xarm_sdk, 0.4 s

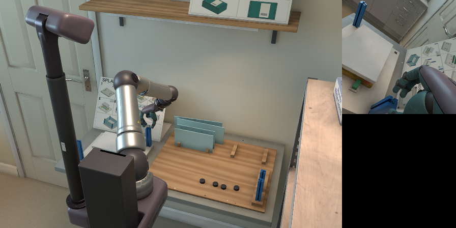R 620 190 156, -1 3 -100, 11 99 3, 28, tips 15 25 124, 24 69 125, 5 69 125, -10 41 59, -22 41 54. Base. Camera -816 -474 1202, 80 30 -53, 35 -94 -1
arm.set_servo_cartesian([619.6, 189.6, 155.9, 178.5, -0.7, 174.0])
arm.set_gripper_position(252)
arm.move_thumb(15.3, 25.2, 123.5)
arm.move_index(24.0, 68.7, 125.4)
arm.move_middle(4.6, 68.7, 124.7)
arm.move_ring(-10.2, 41.0, 59.2)
arm.move_little(-21.7, 40.6, 54.0)
base.move(0.0, 0.0, 0.0)

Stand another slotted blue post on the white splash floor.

arm.set_servo_cartesian([616.9, 180.5, 176.6, 178.6, -0.8, 160.2])
arm.set_gripper_position(265)
arm.move_thumb(14.9, 24.7, 124.3)
arm.move_index(24.0, 69.7, 125.4)
arm.move_middle(6.1, 69.4, 125.7)
arm.move_ring(-10.2, 40.7, 62.9)
arm.move_little(-21.7, 39.6, 58.0)
